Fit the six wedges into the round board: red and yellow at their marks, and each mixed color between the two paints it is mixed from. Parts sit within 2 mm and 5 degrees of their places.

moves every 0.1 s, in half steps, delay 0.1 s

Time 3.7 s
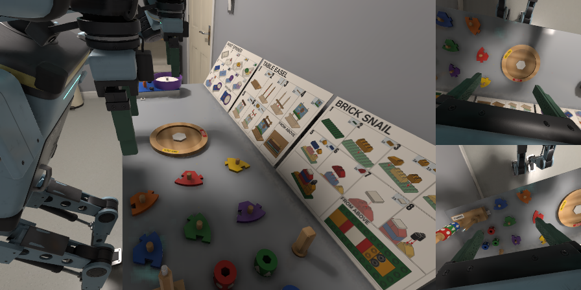C535 R465551324499600500471500596110e430497256 L468549405499600500471500596110e439528468

hold
B498502500
B494509500
B489517500
B485524501
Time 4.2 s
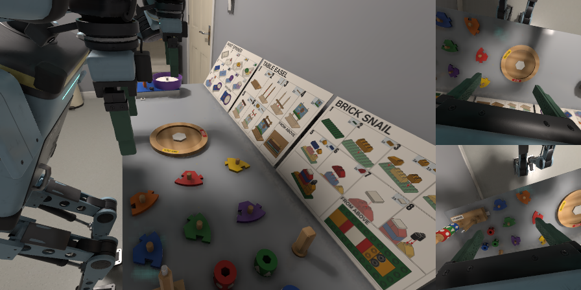C535 R464551325499600500471499596110e428497257 L466549406499600501471499596110e437528469

B481529501
B480531501
B480530500
B483527500
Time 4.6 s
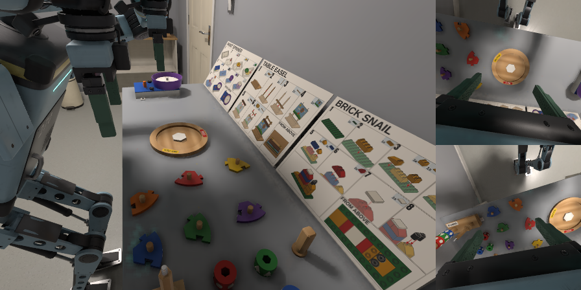C535 R452551336499600500471500596110e418497266 L454548416500600500471500596110e427528478

B487521500
B491513500
hold
hold
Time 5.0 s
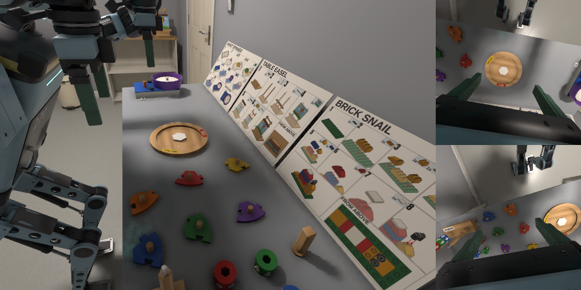C535 R444551342499600500471500596110e409497273 L447549423500600500471500596110e418528485

hold
hold
hold
hold
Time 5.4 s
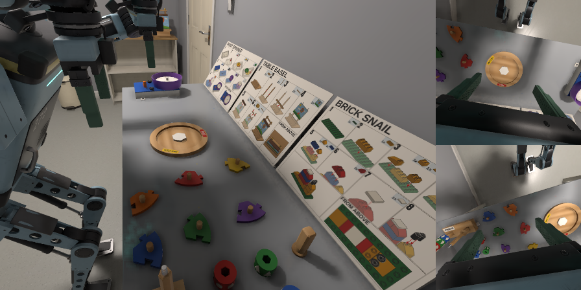C535 R445551341499600500471500596110e409497273 L448549422499600500471500596110e418528485

hold
hold
hold
hold
R500500498
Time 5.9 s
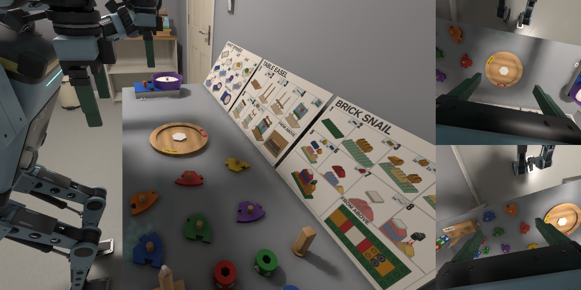C535 R445551341499600500471500596110e409497273 L447549422499600500471500596110e418528485

R503500494 B500502500
R505500490 B499505500
R505500486 B499508500
R505500484 B499510500
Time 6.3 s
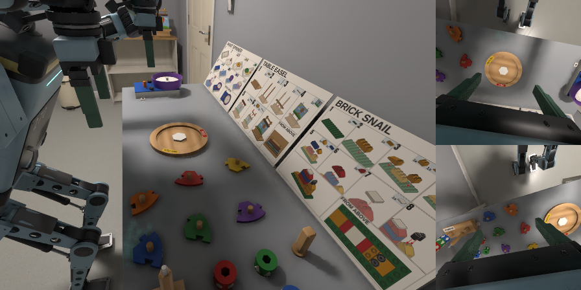C535 R445551341499600500471500596110e409498273 L447549423499600500471499596110e418528486

R510500481 B499512500
R512500475 B498513500
R512500473 B498514500
R510498473 B498515500
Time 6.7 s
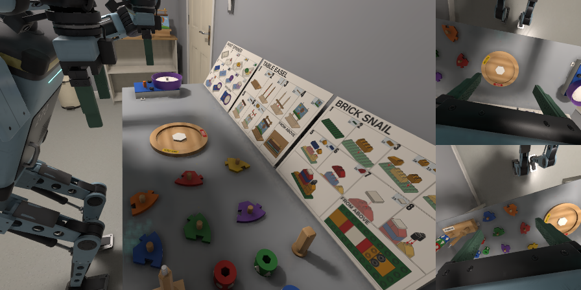C535 R445551341499600500471500596110e406501275 L445549428499600500471500596110e416528490

R513500471 B498515500
R512500473 B498515500
R512500473 B498515500
R512500473 B498514500
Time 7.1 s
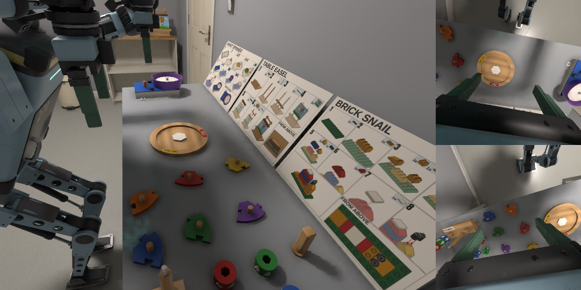C535 R445551341499600500471500596110e403506277 L442549434499600500471500596110e413528496

R510500477 B499513500
R508500481 B499511500
R508500483 B499509500
R505500486 B499507501
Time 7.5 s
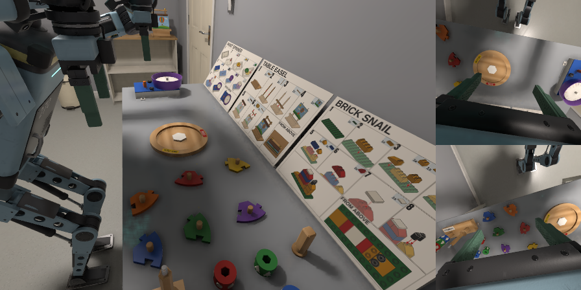C535 R445551342499600500471500596110e401509280 L440549439499600500471500596110e411528501

R503500490 B499504500
hold
hold
R502502498
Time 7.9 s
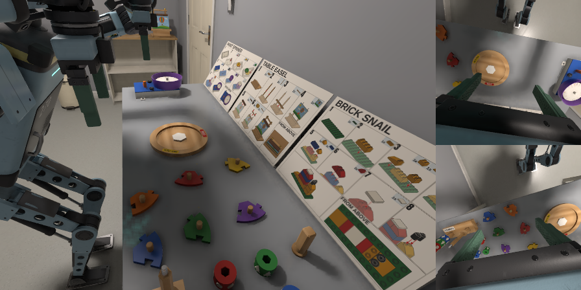C535 R444551341499600500471500596110e400511281 L439549440500600500471500596110e410528503

hold
hold
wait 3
R502500498500502500500
R503502494502504500500
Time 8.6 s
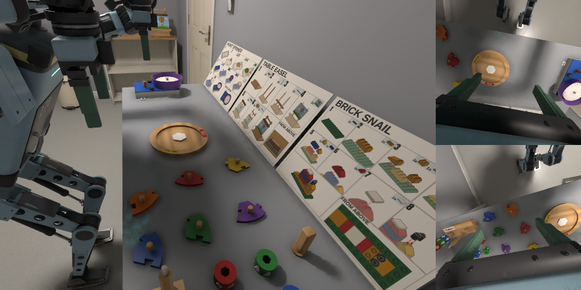C535 R445551341499600500471500596110e400511280 L439549440499600500471500596110e410528503

R505506490504506500500
R509508485504510498500e493514489
R512510481506512499500e491518487
R514512479508514501500e491524483
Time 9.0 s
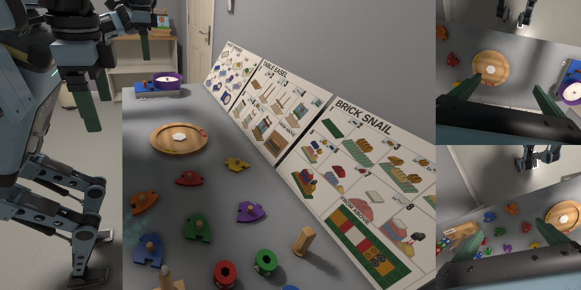C535 R446552339500600502476498597110e399513279 L439549440499600500471500596110e410528503

R516518475508518501500e493530483
R518522473510520501500e494536481
R520526474512520501500e494542479
R522532474512522501500e498548480
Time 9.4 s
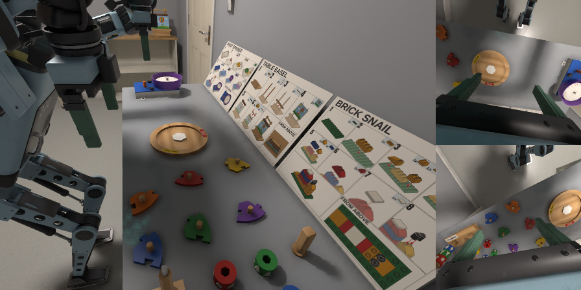C535 R449556334500600509488491599110e398520275 L439549440499600500471500596110e410528503

R522538476512522503500e500550482
R524542478512522505500e503552484
R526546482512522505500
R527552490512520505500e513558491
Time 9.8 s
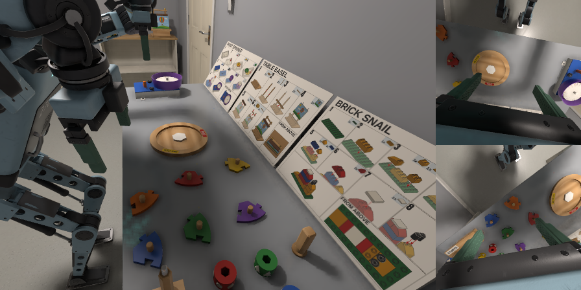C535 R454563329500598518505482598110e398531271 L439549440500600500471500596110e410528503

R528558498511518507500e517562493
R530560507511518509500e524564498
R529560515509516509500e534558505
R530560523507514509500e535556509
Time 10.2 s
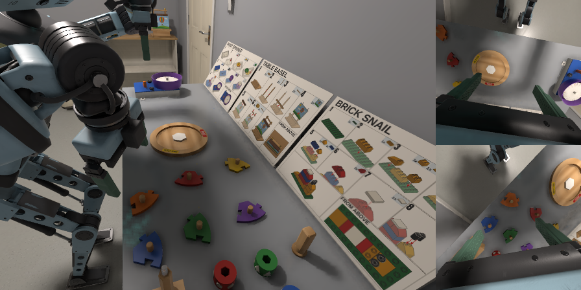C535 R460575328498596527520474594110e401544270 L439549440500600500471500596110e410528503

R529560533505510508500e541554514
R529560541501508508500e545548518
R530556547499506508500e548540524
R528554553497504506500e550536528
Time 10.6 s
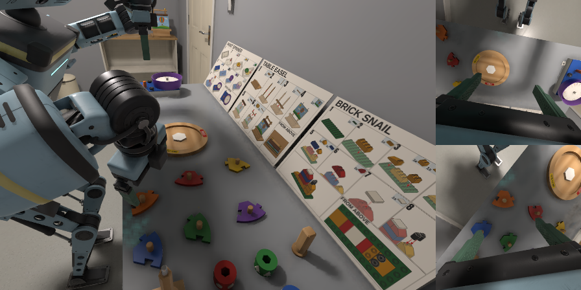C535 R467588335494595531529472591110e410555273 L439548440500600500471500596110e410528503

R525548554496502506500e551528532
R523544556494502503500e553520537
R523540558492500501500e555514541
R523536556490498501500e551508540
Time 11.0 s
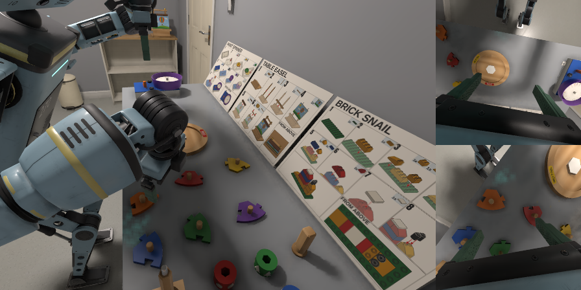C535 R472598347490595528532476592110e422562280 L439549440499600500471499596110e410528503

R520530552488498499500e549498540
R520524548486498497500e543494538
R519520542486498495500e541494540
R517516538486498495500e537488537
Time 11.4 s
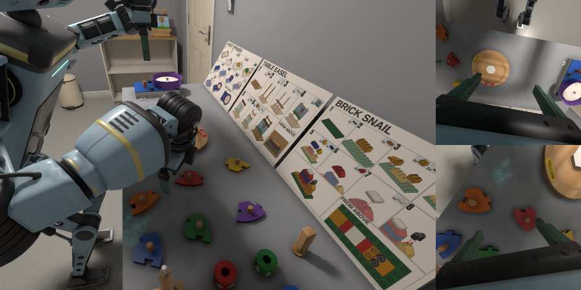C535 R477605358490598520531484594110e432562289 L439549440499600500471499596110e410528503

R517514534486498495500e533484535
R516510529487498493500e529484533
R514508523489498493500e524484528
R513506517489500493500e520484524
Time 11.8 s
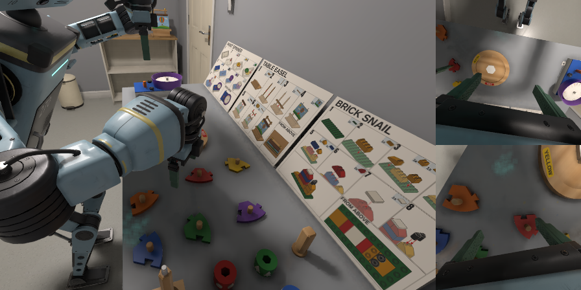C535 R481608366494599509529493596110e440559297 L439549440499600500471500596110e410528503

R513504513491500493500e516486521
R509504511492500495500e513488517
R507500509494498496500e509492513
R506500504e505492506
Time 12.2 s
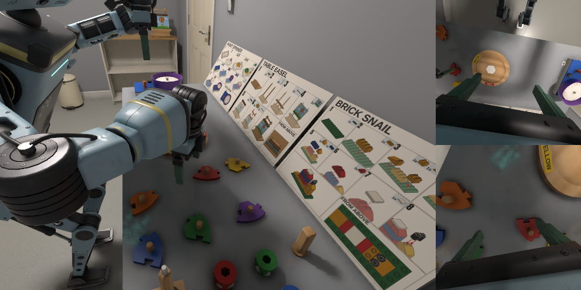C535 R483609369498600502528499596110e443556302 L439548440500600500471500596110e410528503

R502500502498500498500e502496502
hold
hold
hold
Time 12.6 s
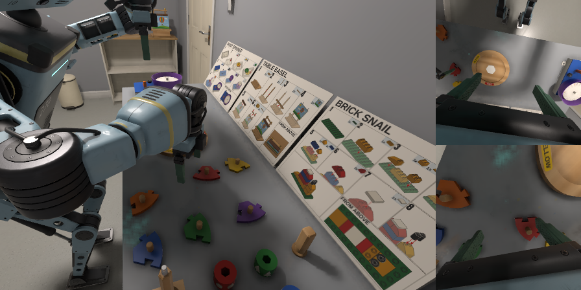C535 R484609369500600500528500596110e444555303 L439548440500600500471500596110e410528503

hold
R513494509500500500460 L495500516e489488515
R529488518500502500460 L489500533e475482536
R548490530500502500460 L486498551e462474551
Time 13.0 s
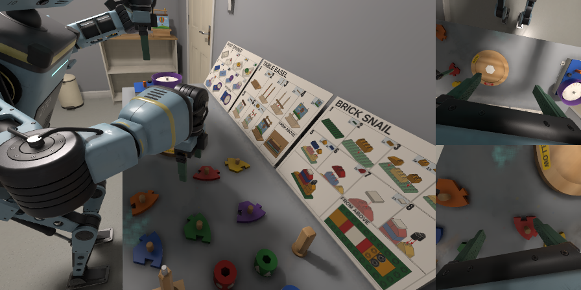C535 R486609370500600500528500596095e445555303 L438549442499600501471499596110e409527504

R557502535498502500460 L483500557e453468554
R548518528498502500463 L484500549e454470548
R531528517 L487500537e465478533
R515520507 L494498520e481488516
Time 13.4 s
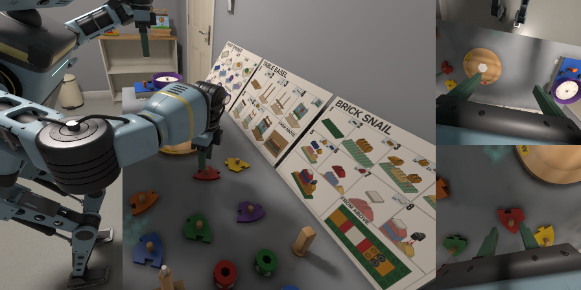C535 R496610377500600499530501595037e450555314 L435549453500600500471500596110e400521515

hold
R500500500
hold
R500504500
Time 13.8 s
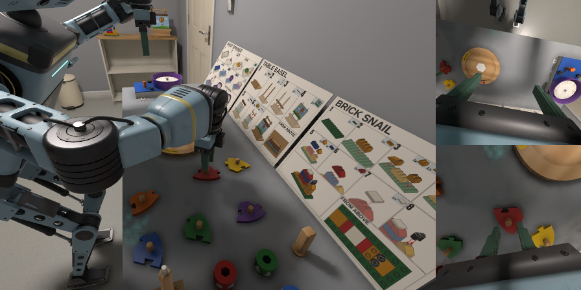C535 R497612377500600499530500595036e451557315 L435549455499600500471500596110e397520517

R500522500
R498542500
R498546500
R500536502
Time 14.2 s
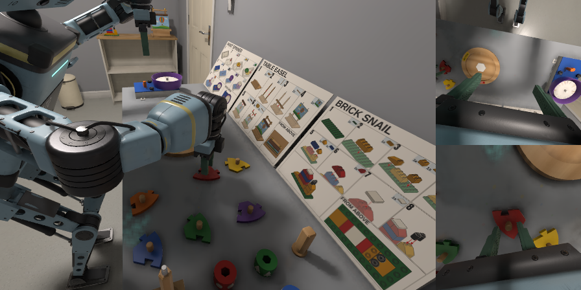C535 R497618377500600499530501595036e451559315 L435549455499600500471500596110e397520517

R500518502
R500506500
hold
R500500500500500500464
hold
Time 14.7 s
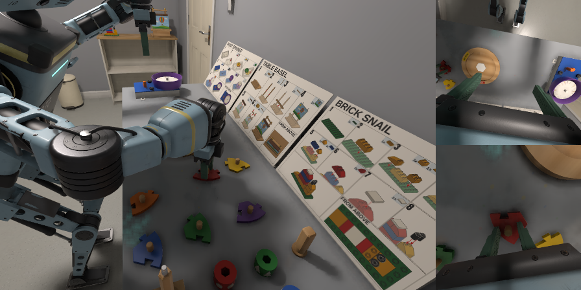C535 R497621378500600500530500595036e451561316 L435549455499600500471500596110e397520517

hold
hold
hold
hold
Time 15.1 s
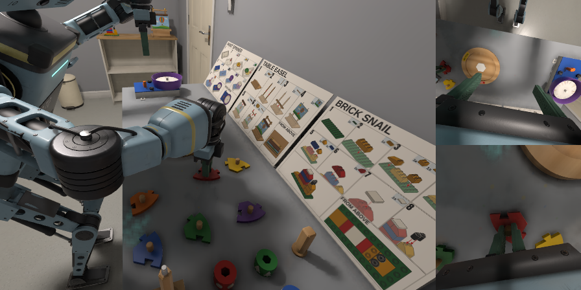C535 R497621378500600500530500595013e451561316 L435549455499600500471499596110e397520517

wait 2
R500480500500494500500
R500458504500484500500
R496438522500464500500e505468508
R489434539500444502500e512464525
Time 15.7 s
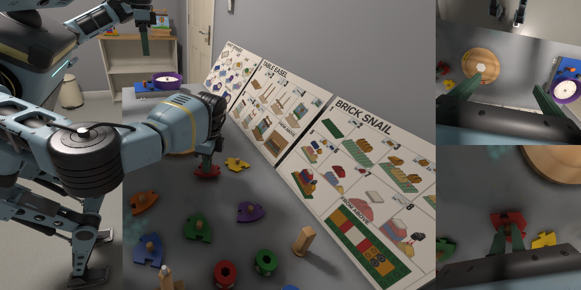C535 R497615378500600500521500598013e451559316 L435549455499600500471499596110e397520517

R485444559500432502500
R484462571500428500500
R481480577498428500500
R479490579500428500500
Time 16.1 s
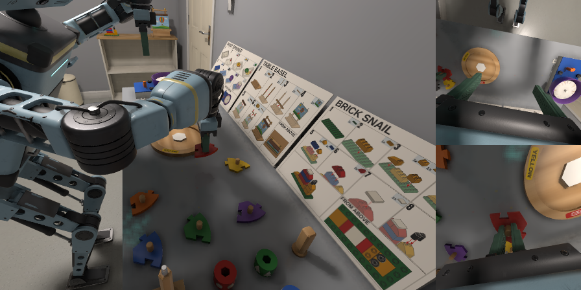C535 R493605391500600500471500596013e454554323 L435549455499600500471499596110e397519517

R479496577500426500500e513494557
R482500575500428500500e511496559
R481500577500428500500e509496561
R479504579500428500500
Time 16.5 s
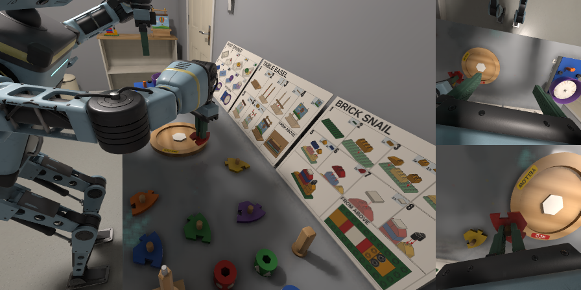C535 R489604408500600499426500567013e457553336 L435549455499600500471499596110e397519517

R479506583500426498500
R479514583500428498500
R482532575500436500500
R485546561500450500500
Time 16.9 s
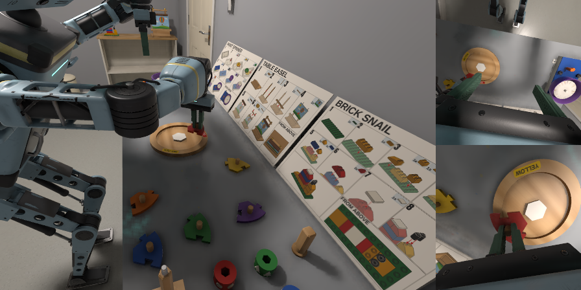C535 R484606425500600500402501519013e458554351 L435548455499600500471499596110e397519517

R491548535500472500500
R497538512e497512510
R500522500
hold
